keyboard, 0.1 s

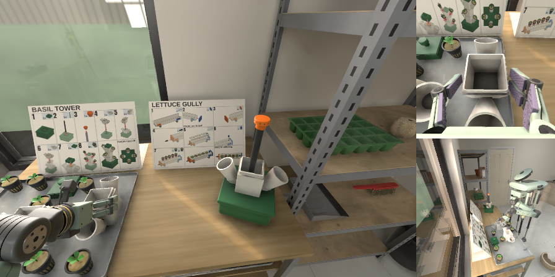R -347 478 306, -7 71 70, 100 0 10, 93. Base. Head -18 36. Camera 1363, 0 59 81, 100 0 0

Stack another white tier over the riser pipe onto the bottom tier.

-
